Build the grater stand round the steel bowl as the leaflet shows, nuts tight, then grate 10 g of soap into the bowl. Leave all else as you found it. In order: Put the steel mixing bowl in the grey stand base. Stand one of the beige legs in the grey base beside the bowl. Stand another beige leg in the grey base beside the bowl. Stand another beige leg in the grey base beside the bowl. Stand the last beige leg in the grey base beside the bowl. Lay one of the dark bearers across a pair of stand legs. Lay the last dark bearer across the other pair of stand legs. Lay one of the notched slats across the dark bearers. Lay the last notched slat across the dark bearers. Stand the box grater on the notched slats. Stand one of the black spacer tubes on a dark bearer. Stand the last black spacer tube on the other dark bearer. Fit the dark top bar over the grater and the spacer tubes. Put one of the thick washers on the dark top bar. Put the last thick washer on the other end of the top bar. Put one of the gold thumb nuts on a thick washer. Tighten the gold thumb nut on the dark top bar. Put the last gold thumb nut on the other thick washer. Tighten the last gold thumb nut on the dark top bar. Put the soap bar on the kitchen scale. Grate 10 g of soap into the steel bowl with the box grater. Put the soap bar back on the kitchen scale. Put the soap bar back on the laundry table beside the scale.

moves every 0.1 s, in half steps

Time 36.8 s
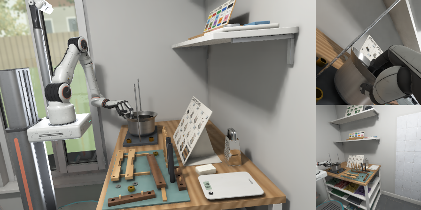C512 R442610648549579463578441478000t526560674i534582678m509579676r486561580l469560573e372479645

R495508496
R499506498
hold
R499498498
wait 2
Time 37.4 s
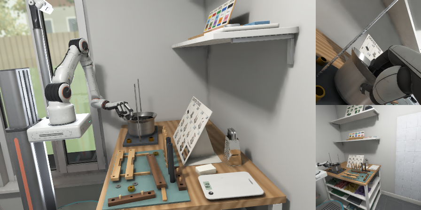C512 R442612648550578463577440478000t526560674i533582677m508579676r486561580l469560573e372482647

R499498498500500500500t498512496i499493498m500492496
Rt500499500i500499500m500499500
Ri500501500m500501500
Rt499499500i500501500m500502500
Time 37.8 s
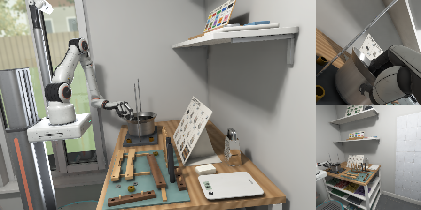C512 R442612648549579463577441477003t527558674i534584678m509580677r486561580l469560573e372481647

Rt499499499i500502499m500502499
Rt499498499i500502499m500502499
Rt497487501i500509499m500509500r500499502l501497503
Rt496477502i500514500m500513501r500497509l500498504
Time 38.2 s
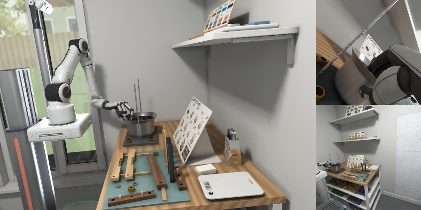C512 R442612648550578463577440478018t525550675i534591677m509587676r486560582l469558574e372482647

Rt496483502i500509501m500511502r500499507l501498508
Ri500502501r500499504l501499506
Rr500500503l500500504
Rm500501500l500500502
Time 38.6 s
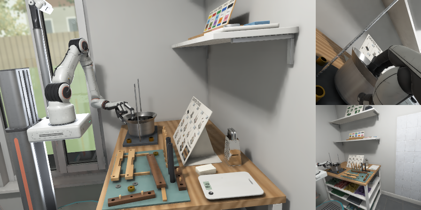C512 R442612648550578463577440478038t522537676i534596678m509595678r486558589l469556581e372482647

Rr500500503l500500502
Rr500500503l501500502
R501496497l501500502
Rr500499502l501499501
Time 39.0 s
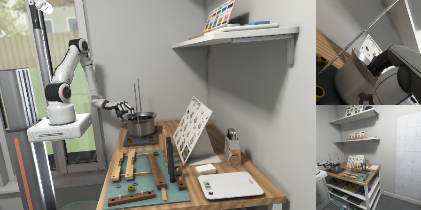C512 R442612648550578463577440478038t522537676i534596678m509596678r486558592l470556584e372481647

R497492499
R493482504r500499501
R487466510
R481452515
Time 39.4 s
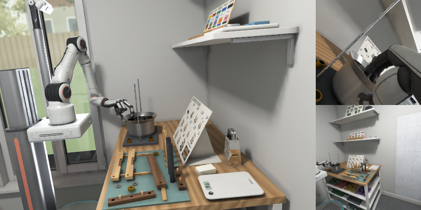C512 R440607650550578463577440478038t522537676i534596678m509596678r486557594l470555584e370479644

R478444517
R478440519
R481448515
R485462511
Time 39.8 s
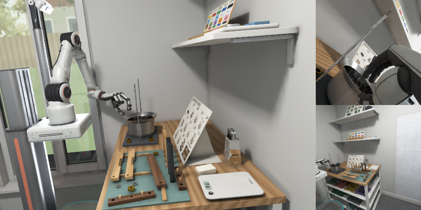C512 R436596654550578463577440478038t522537676i534596678m509596678r486557594l470555584e364472636

R491478505
R498490501
hold
hold
hold
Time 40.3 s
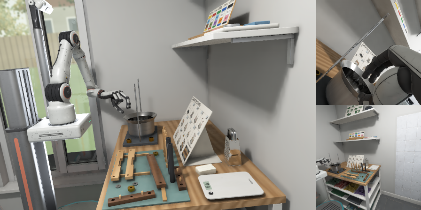C512 R435593655550578462577440478038t522537676i534596678m509596678r486557594l470555584e363470634

R505496497500500504500
R514492492500498512500
R526484485497498520500
R536480478495498528500
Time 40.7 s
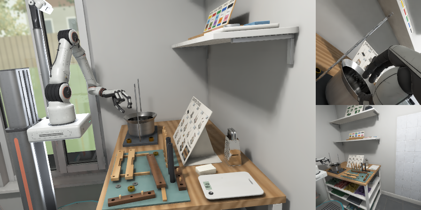C512 R438592653543582462582447479038t522537676i534596678m509596678r486557594l470555584e364468628

R543476474493494533500
R547474469496492534500
R549472465496490534500
R549474461498488533500
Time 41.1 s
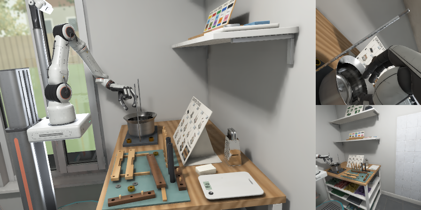C512 R447587647522589460594470485038t522537676i534596678m509596678r486557594l470555584e365462612

R548476459499486531500
R547476458500486530500
R545480457501486527500
R545482457502484524500
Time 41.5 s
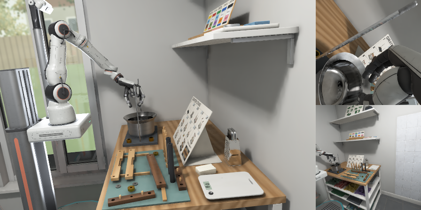C512 R456583638505592461600493495038t522537676i534596678m509596678r486557594l470555584e363460602

R540486457502486520500
R539486455503486517500
R536488457503486517500
R536488457504486516500
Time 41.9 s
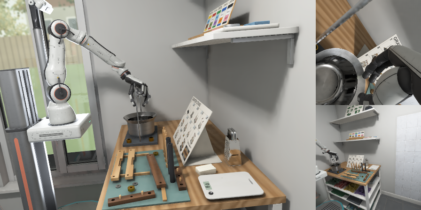C512 R464581629494592462599509506038t522537676i534596678m509596678r486557594l470555584e364459598

R534492458503486514500
R533494456504486511500
R531494457503486510500
R530494456502486508500
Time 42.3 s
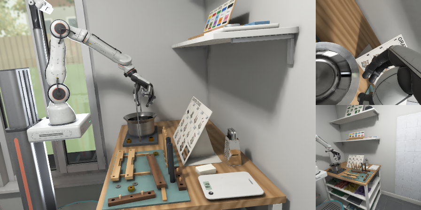C512 R471580620488593464597519517038t522537676i534596678m509596678r486557594l470555584e366460597

R529496458504486507500
R528498457505486509500
R527498458505488509500
R527498458504488507500
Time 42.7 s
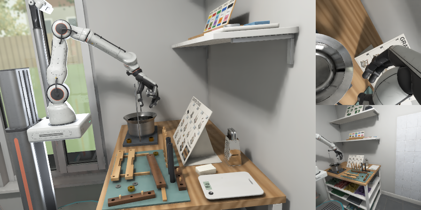C512 R478579611485593466593525527038t522537676i534596678m509596678r486557594l470555584e370460595

R526500456504486507500
R524502457504486507500
R524502457505488504500
R524502457505488504500
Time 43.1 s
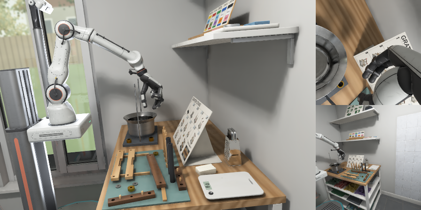C512 R483580602483593467588529537038t522537676i534596678m509596678r486557594l470555584e376462594

R523504455507486505500
R523504455507486505500
R520506454507486505500
R520506454508484502500
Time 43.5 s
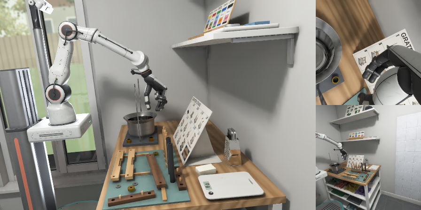C512 R488581592482594470582531548038t522537676i534596678m509596678r486557594l470555584e383464591

R519508453510484501500
R519508453510484501500
R518512451510484501500
R518514451512482500500
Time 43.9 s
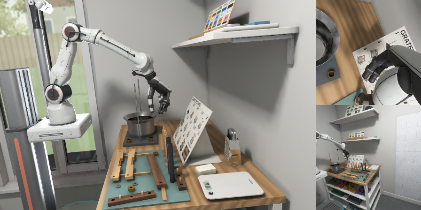C512 R492583584484595475576528559038t522537676i534596678m509596678r486557594l470555584e390467586

R517516449513482499500
R516516450512482498500
R514518451513480495500
R512518452515480494500
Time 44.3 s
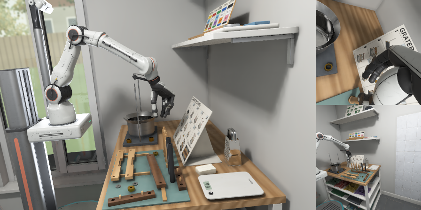C512 R497588572489598483565520573038t522537676i534596678m509596678r486557594l470555584e397471578

R512522452517480493500
R511524455517480493500
R509524458517480490500
R506522465516482488500
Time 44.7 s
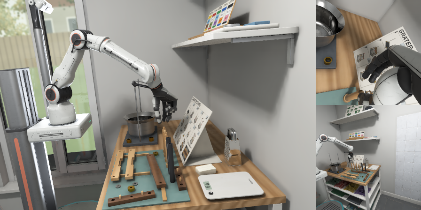C512 R500593563496600495554506584038t522537676i534596678m509596678r486557594l470555584e404478570

R502524478509488492500
R501524493503496498500
R498516501
hold
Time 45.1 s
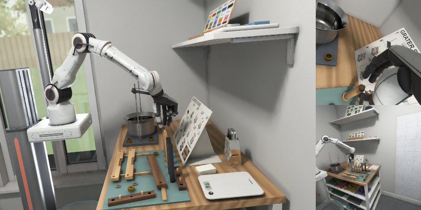C512 R501598560499600500550500587038t522537676i534596678m509596678r486557594l470555584e407482566

hold
hold
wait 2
R497498502
R497496504
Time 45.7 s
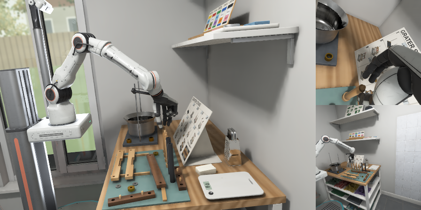C512 R501598561499600500550501587038t522537676i534596678m509596678r486557594l470555584e407482566

hold
hold
hold
R497512499i500499500
R496528497t500506499i500496499m500496499r500500499l500500499
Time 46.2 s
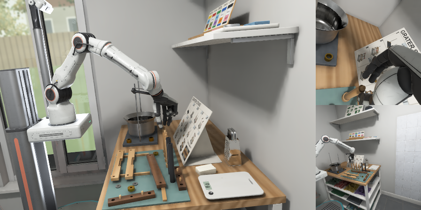C512 R501599561500600500550501587038t522537676i534596678m509596678r486557594l470555584e407482566

R496542497t500501500i500498500m500498500r499500500l500500501
R497544499t500504499i500497499m500497499l501500500
R498538501t501512497i499494498m500494498r500501497l501501497
R498530501t500499500i500500501m500499500r501500500l501500500
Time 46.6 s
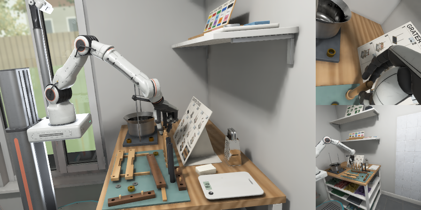C512 R501608561499600500550501587026t522544675i533591677m509591677r486557593l470556583e411486564

R498516501t500503500i500498500m500498500r500500499l500500499
Rt499493502i501504501m500504501r500500502l500500502
Rm500503501
Rt500498501i500499501m500499501
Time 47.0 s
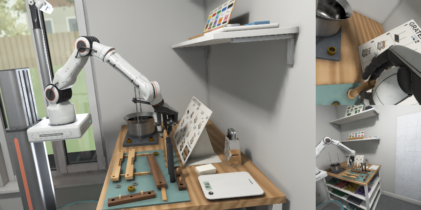C512 R501610561499600500550501587031t521541676i534593678m509593677r486557593l470556584e411487564

Rt500503501m500496501
Ri500495500m500495500
Rt500504500i500494500m500495500
Rt500505500i500494500m500495500
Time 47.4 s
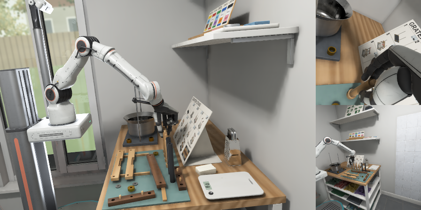C512 R501610561499600500550501587023t521544677i534588678m509588678r486557594l470556584e411486564

Rt500505500i500494500m500495500
Rt500504500i500494500m500495500
Rt499500500i500494500m500494500
Rt500508497i499496498m500497498r500500499
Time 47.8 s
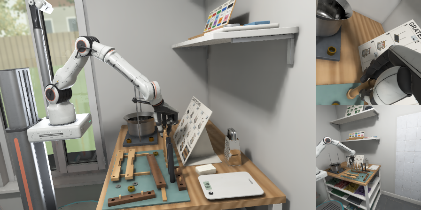C512 R501610561499600500550501587014t521546677i534581679m509582679r486557594l470556584e411486564

Rt502523492i498492496m499492495r500500496l500500497
Rt504535487i497487494m499487493l501500496
Rt504535486i497484493m499485492r500500496l501501496
Ri496483493m499484492r500500496l501501496
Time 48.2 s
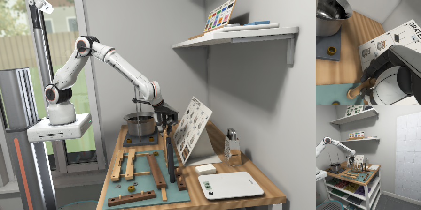C512 R501610561499600500550501587010t521550676i534581678m508582677r486557589l470556581e411486564

Rt504533487r500500496
Ri496482493r500501496l500501497
Rr500501496l500501497
hold
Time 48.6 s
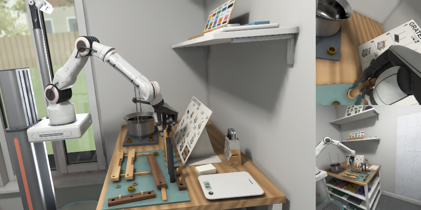C512 R501610561499600500550501587009t521551676i534581678m508582677r486558584l470558576e411486564

R497496499r499501496l500501497
R497486499
R498472501
R499454503500498500500t504532487r500502499l500501499
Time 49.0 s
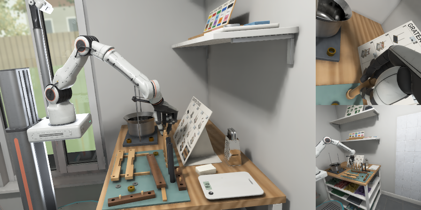C512 R501608560500600500550501587009t521551676i534581678m508582677r486558581l469559573e410485564

R499444507500496500500
R500458532501486502500
R501480564500474504500r499502499
R503494588500468504500
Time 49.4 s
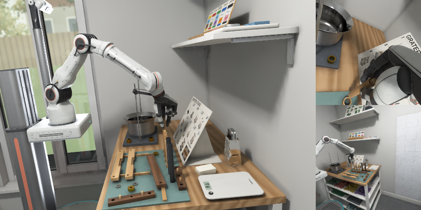C512 R501599567499600500540501592009t521551676i534581678m508582677r486561580l469560573e410483568

R505492598502466503500
R500492603502466503500
R501492605502466503500
R500492603503466505500
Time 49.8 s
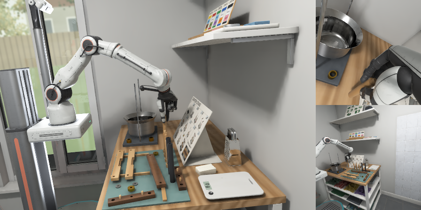C512 R502598589496600499516501599009t521551676i534581678m508582677r485561579l469560573e415486576

R500492606503466505500
R499494604502470503500
R496494603504470503500
R492492605504470503500
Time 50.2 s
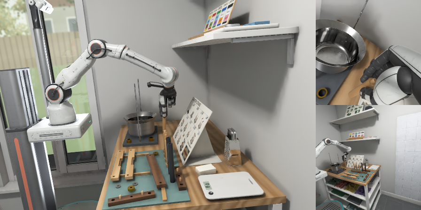C512 R502597612493600499491500600009t521551676i534581678m508582677r485561579l469560573e420491586

R491494603502470503500
R491494603501470502500
R487496604501470502500
R481496602499470503500
